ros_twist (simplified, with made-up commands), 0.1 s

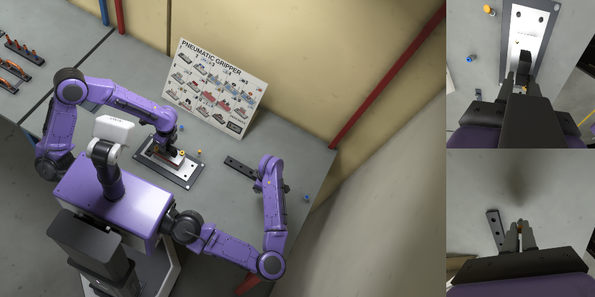R 384 -417 106, 0 0 -100, -100 2 0, 12. L 370 -8 131, 0 0 -100, -100 10 0, 29. Base. Camera -275 -341 1547, 46 8 -88, 40 -91 13

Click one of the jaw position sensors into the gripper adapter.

right_twist: {linear: {x: 0.007, y: 0.254, z: 0.085}, angular: {x: 0.00, y: 0.00, z: 0.00}}
right_gripper: {position: 0.000}
left_twist: {linear: {x: -0.002, y: 0.001, z: 0.056}, angular: {x: 0.00, y: 0.00, z: 0.00}}
left_gripper: {position: 0.029}
cmd_vel: {linear: {x: 0.000, y: 0.000}, angular: {z: 0.00}}
